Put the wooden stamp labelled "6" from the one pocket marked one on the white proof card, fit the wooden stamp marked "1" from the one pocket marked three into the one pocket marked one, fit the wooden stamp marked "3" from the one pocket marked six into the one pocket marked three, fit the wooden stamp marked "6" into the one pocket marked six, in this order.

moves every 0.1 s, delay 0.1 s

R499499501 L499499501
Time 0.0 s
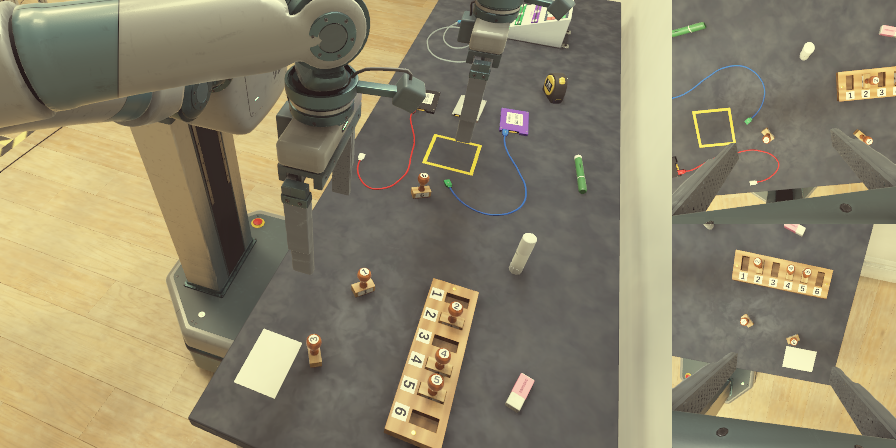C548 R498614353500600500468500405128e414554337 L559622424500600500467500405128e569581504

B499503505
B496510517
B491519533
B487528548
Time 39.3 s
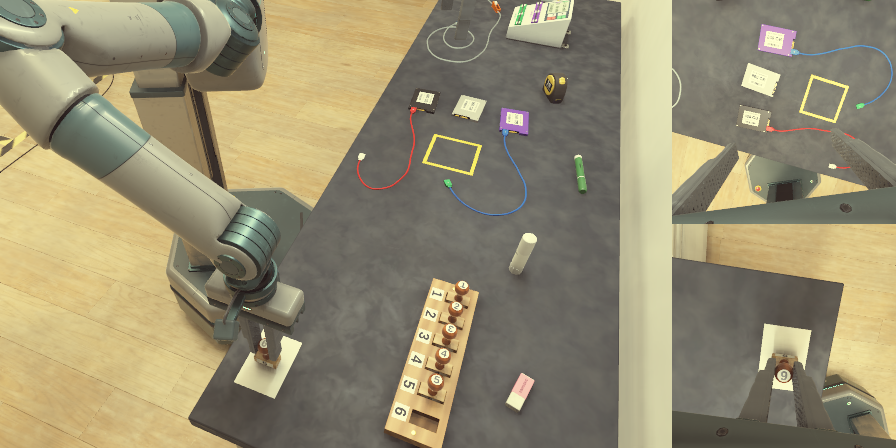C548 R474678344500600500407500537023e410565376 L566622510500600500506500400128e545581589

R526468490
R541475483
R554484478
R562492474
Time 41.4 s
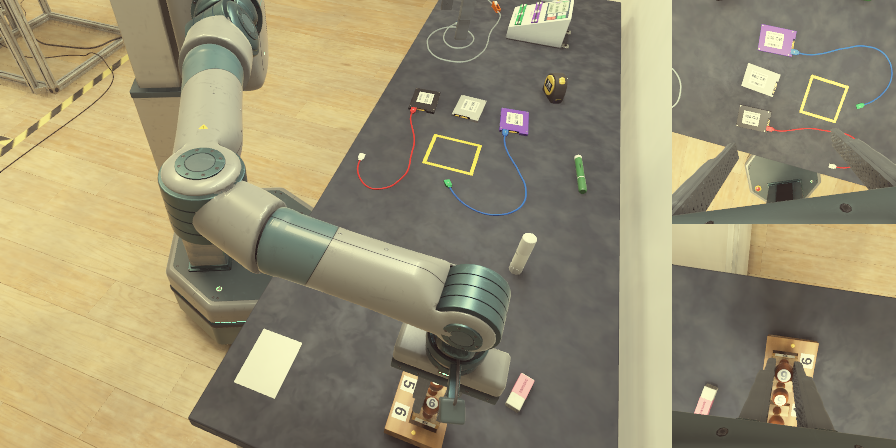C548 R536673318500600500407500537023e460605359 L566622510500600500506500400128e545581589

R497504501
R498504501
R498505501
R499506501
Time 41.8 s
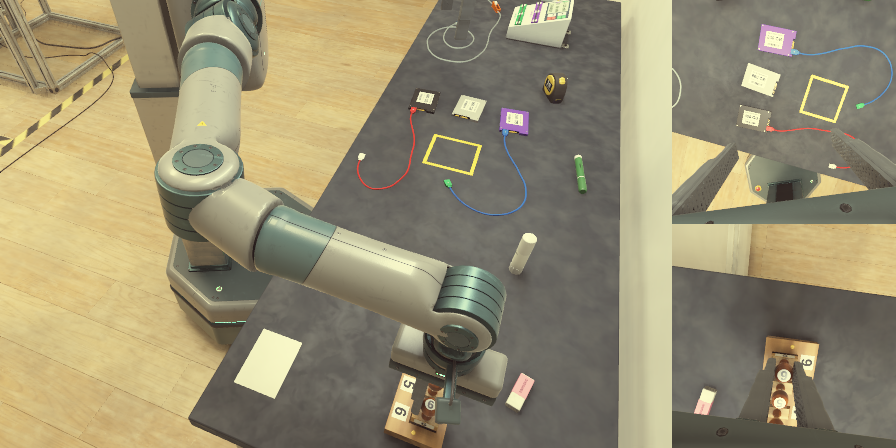C548 R535675318500600499408501538023e459603359 L566622511500600500506500400128e545581589

R499507501
R499506501
R498506501
R498506501
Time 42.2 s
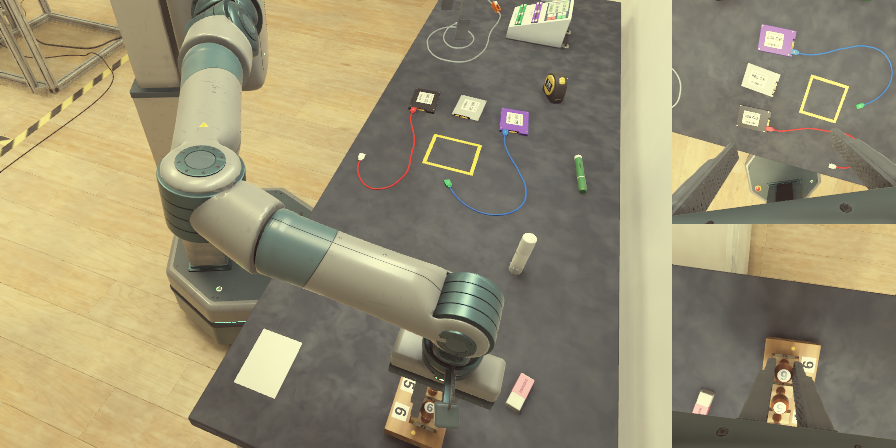C548 R535677318500600499408501538023e460604359 L566622510500600500506500400128e545581589

R498505501
hold
R499499501
hold
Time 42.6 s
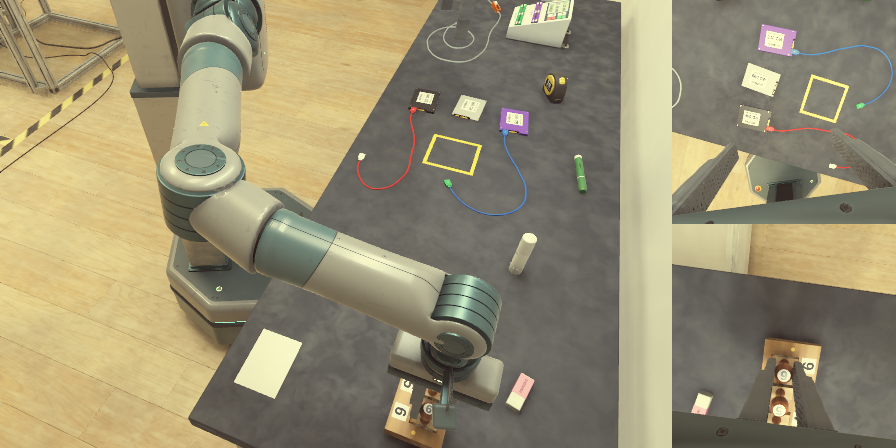C548 R535678318501600499408501538023e460604359 L566622511500600500506500400128e545581589

hold
hold
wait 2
R498499501500500500515
hold
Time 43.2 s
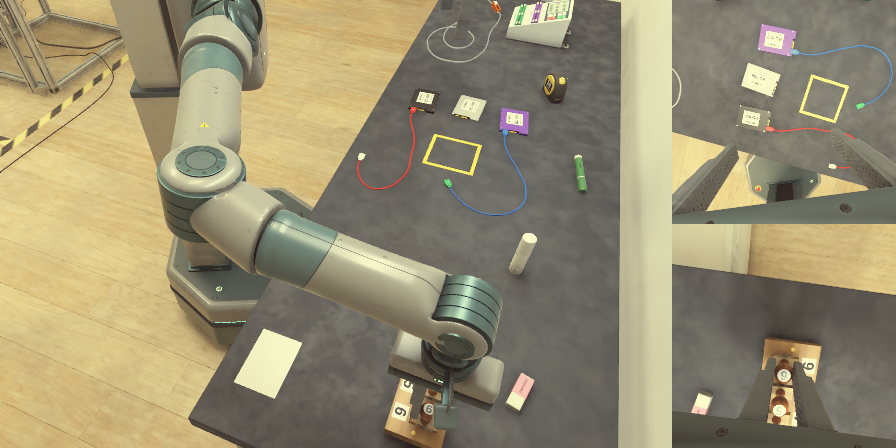C548 R535678318500600499408501538023e460604359 L566622510500600500506500400128e545581589

R499499501500500500511
R499493502
R499485502
R498473502
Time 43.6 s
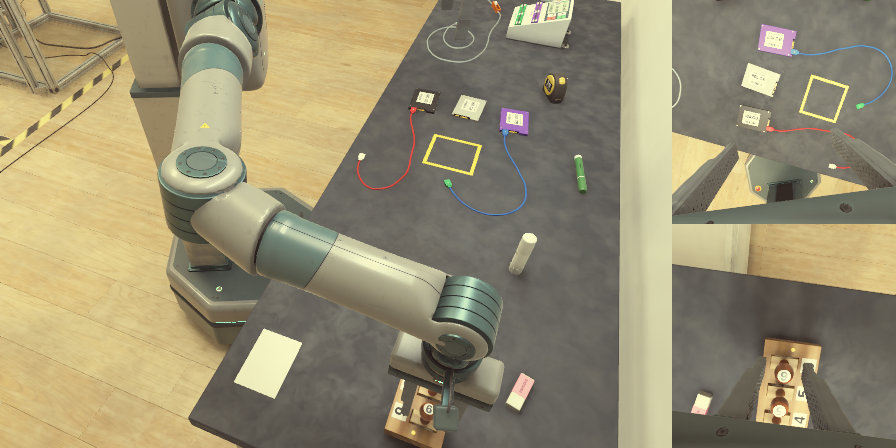C548 R535678318500600499408500538050e460604359 L566622510500600500506500400128e545581589

R498462501
R497453504
R494447509
R490447517
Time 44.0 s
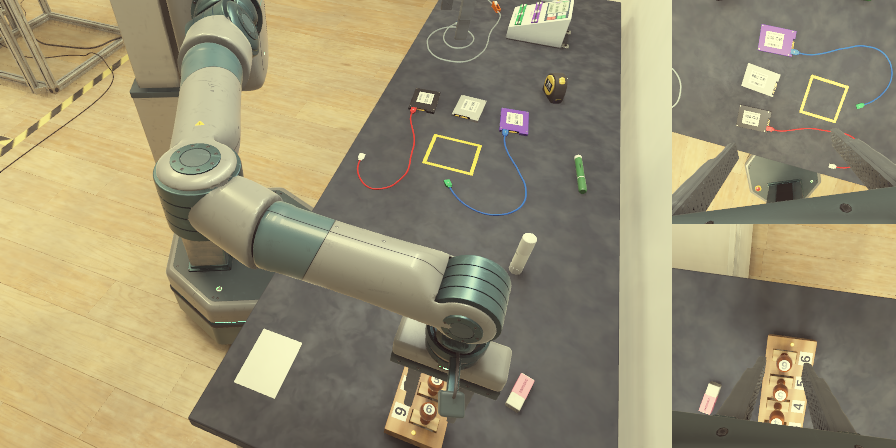C548 R535668318500600499408501538050e459603359 L566622510500600500506500400128e545581589

R484450527
R481458533501500500500
R480467534
R483477530
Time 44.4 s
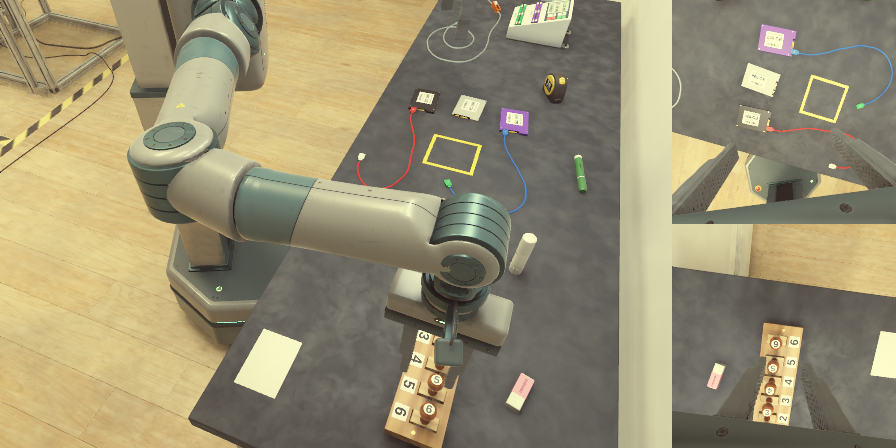C548 R532652325500600499408501538050e453594360 L566622510500600500506500400128e545581589

R487484524
R491490517
hold
hold
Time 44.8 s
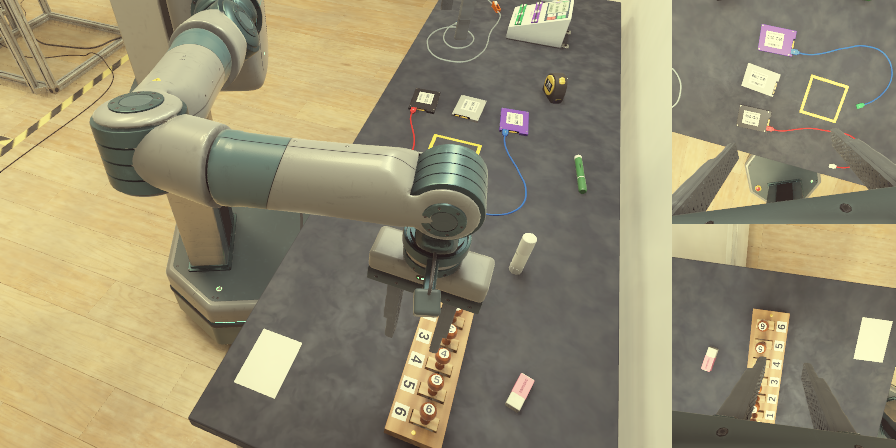C548 R527646333500600499408501538050e446586361 L566622511500600500506500400128e545581589

hold
hold
hold
R499499501
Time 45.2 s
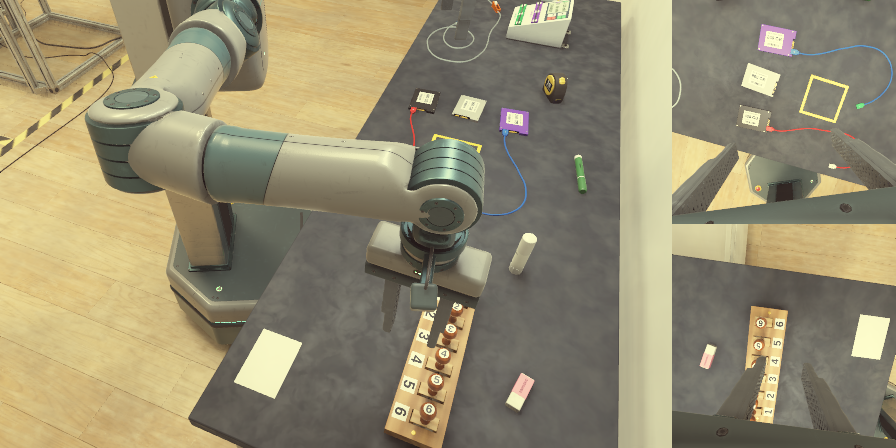C548 R527646334500600500408500538050e446585361 L566622510500600500506500400128e545581589

hold
hold
hold
hold
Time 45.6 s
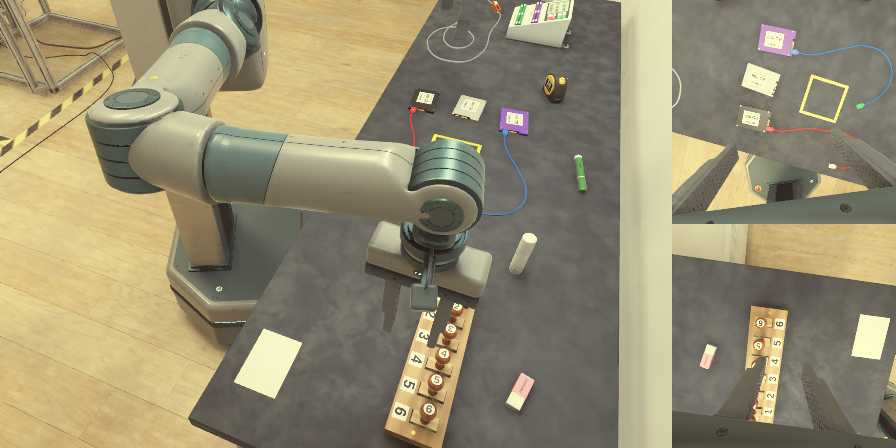C548 R527646334500600500408500538050e446585361 L566622510500600500506500400128e545581589

hold
hold
hold
hold
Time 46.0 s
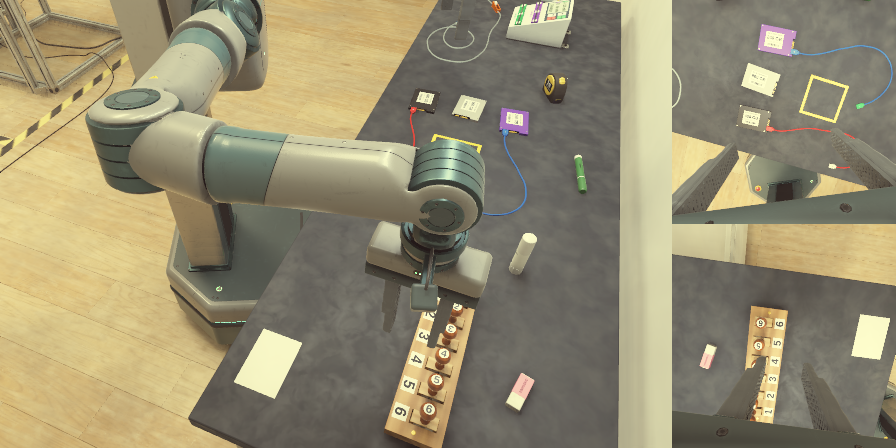C548 R527646334500600500408500538050e446585361 L566622510500600500506500400128e545581589

done
